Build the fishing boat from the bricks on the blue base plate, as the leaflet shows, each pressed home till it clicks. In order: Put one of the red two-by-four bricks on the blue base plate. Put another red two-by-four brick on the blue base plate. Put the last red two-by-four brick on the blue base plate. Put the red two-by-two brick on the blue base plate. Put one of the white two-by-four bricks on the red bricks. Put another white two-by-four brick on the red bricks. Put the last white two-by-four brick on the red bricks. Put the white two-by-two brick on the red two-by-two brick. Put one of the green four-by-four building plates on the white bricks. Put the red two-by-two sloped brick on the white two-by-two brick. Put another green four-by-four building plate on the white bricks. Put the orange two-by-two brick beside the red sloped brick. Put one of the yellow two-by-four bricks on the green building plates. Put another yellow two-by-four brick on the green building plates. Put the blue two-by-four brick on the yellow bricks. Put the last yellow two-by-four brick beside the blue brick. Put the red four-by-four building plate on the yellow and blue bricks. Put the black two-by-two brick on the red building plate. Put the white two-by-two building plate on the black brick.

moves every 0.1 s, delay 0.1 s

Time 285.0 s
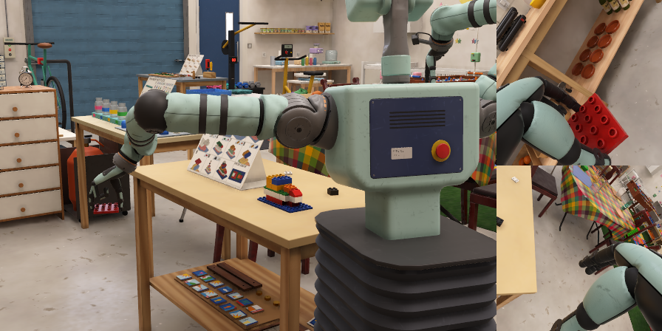C512 R637534697500600500514500599080t513490603i518589604m503590605e687483621 L409611633500600500598500521040t512497606i513427606m505462553e455540572

B512434520
B512432521
Lt503481499i501518499 B513431521
B513429521
B513428522
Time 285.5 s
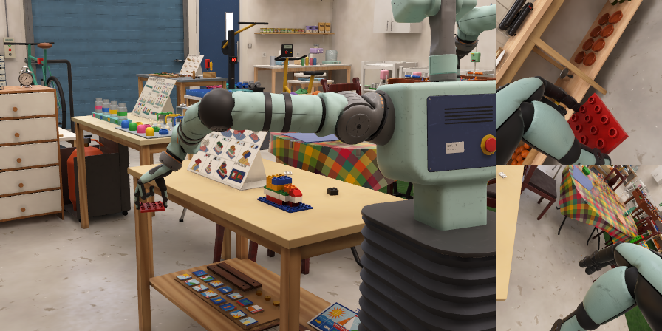C512 R661534719500600500506500600080t513490603i518589604m503590605e716483646 L439611637500600500596500528040t513497606i513427606m505462553e489540579

B514428522
Lt500481500 B514428522
B514428522
B514428522
B513429522
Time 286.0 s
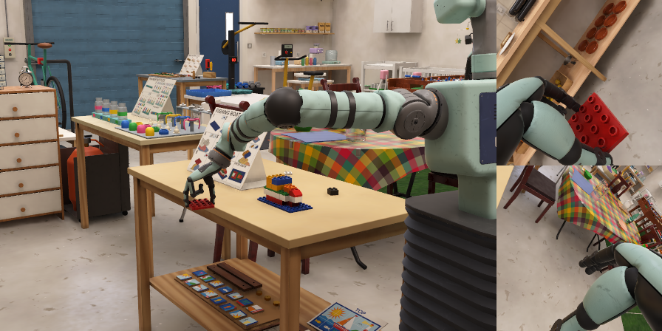C512 R683534742500600500498500600080t513490603i518589604m503590605e746483676 L467611643500600499593500536040t514497605i513427606m505462553e525540590

B513429521
B513430521
Lt499481499 B513432521
B512434520
B512437519
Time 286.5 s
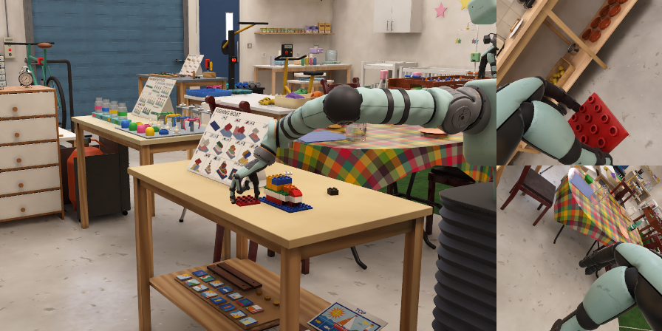C512 R705534768500600500490500600080t513490603i518589604m503590605e773483708 L498611652500600500590500543040t514497606i513427606m505462553e560540604

B512439519
B511441518
B510444517
B510447516
B509451515
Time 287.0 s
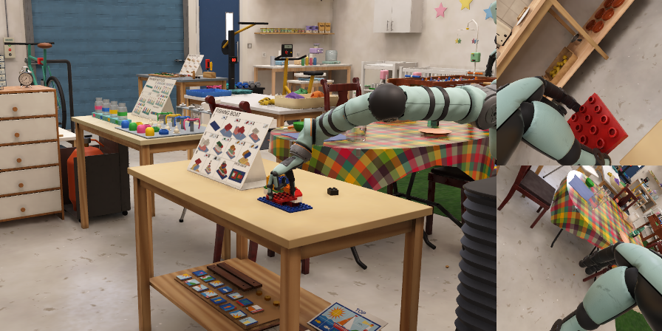C512 R722534793500600500483500599080t513490603i518589604m503590605e794483737 L524611662500600499587500550040t512497605i513427606m505462553e589540618

B508455514
B507458513
B507462511
B506466510
B505470509
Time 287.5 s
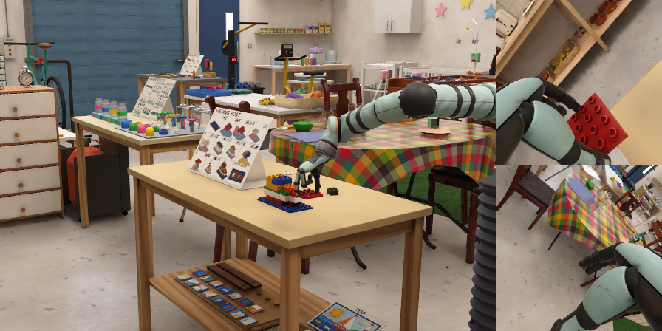C512 R734534814500600500477500597080t513490603i518589604m503590605e808483759 L545611671500600499584501555040t512497605i513427606m505462553e609540630

B505475508
B504480506
B503484505
B502488504
B501493502
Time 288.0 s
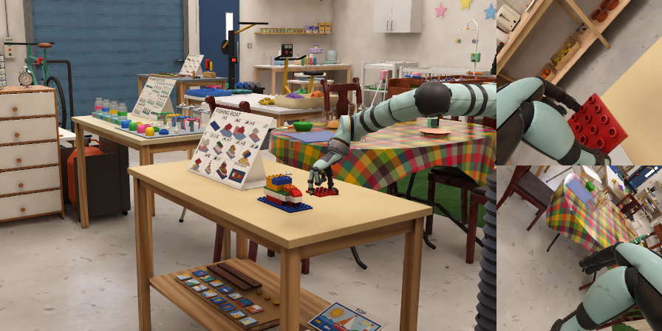C512 R739534824500600500475500597080t513490603i518589604m503590605e814483772 L554611676500600499582501557040t512497605i513427606m505462553e620540637

hold
hold
hold
hold
hold
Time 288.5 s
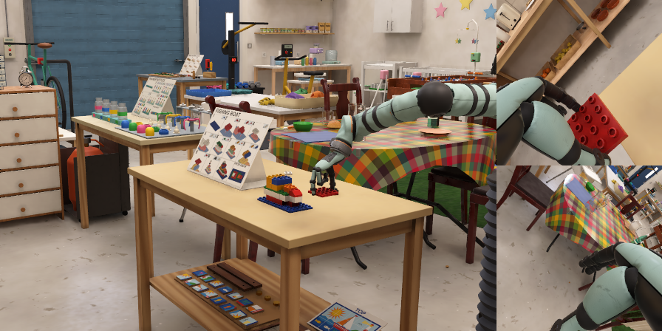C512 R740534825500600500474500597080t513490603i518589604m503590605e815483773 L555611677500600499582500557040t512497605i513427606m505462553e621540638

hold
hold
hold
hold
hold
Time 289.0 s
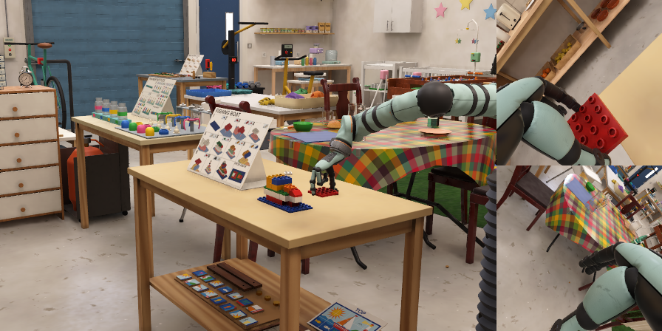C512 R740534825500600500474500597080t513490603i518589604m503590605e815483773 L555611677500600499582500557040t512497605i513427606m505462553e621540638

B503497503
B509492507
B514487512
B519482516
B524478520
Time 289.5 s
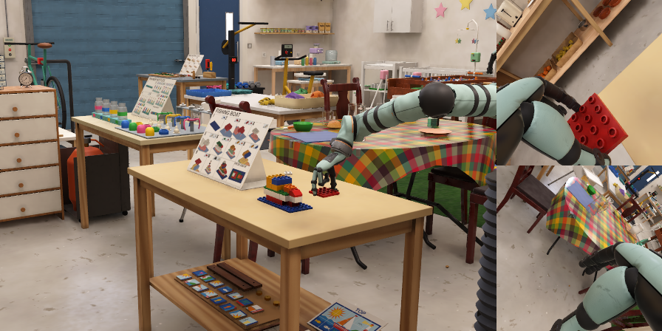C512 R737533830500600500471500596080t513490603i518589604m503590605e814483780 L556611677500600500580500559040t512497605i513427606m505462553e623540640

B529474524
B533470528
B537466531
B541463534
B544461537
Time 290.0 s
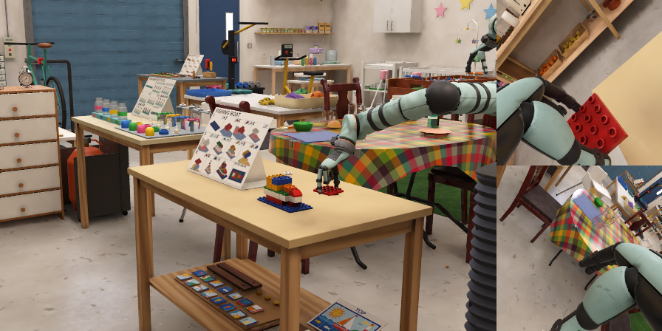C512 R726533851500600500463500593080t513490603i518589604m503590605e807483809 L560611682500600500575500567040t512497605i513427606m505462553e630540651

B547458539
B549456541
B551455543
B552454544
B553453544
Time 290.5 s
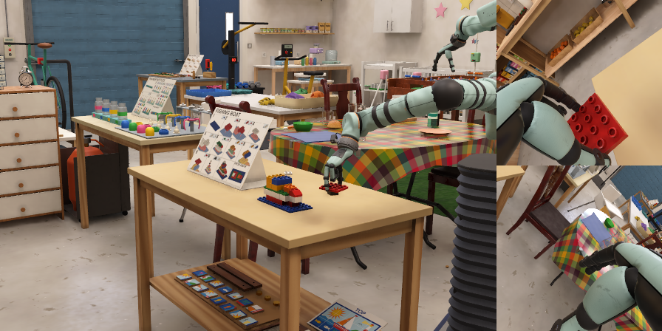C512 R700534886500600500448500585080t513490603i518589604m503590605e789483853 L565611691500600499562500578040t512497605i513427606m505462553e639540670

B553453544
B553454543
B552455543
B550456541
B547458539
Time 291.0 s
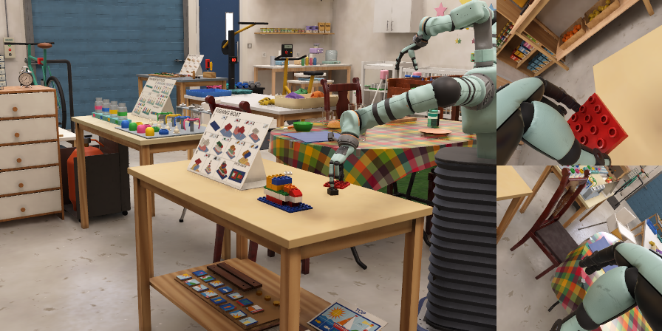C512 R672534913500600500435500576080t513490603i518589604m503590605e762483898 L569611700500600499550501587040t512497605i513427606m505462553e645540692

B545460537
B542463535
B538466532
B533469528
B529473525
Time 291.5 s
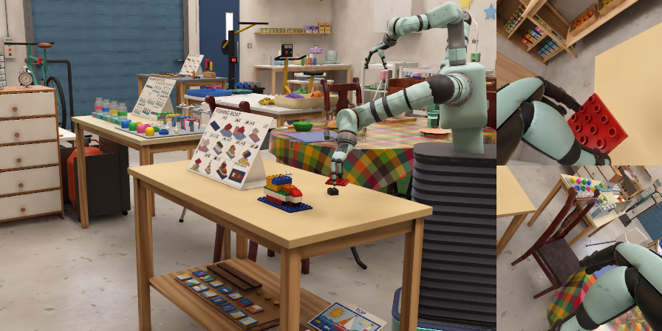C512 R641534935500600500425500566080t513490603i518589604m503590605e735483931 L571611709500600499536501593040t512497605i513427606m505462553e647540711

B525478521
B520482517
B514486512
B509491508
B505496504
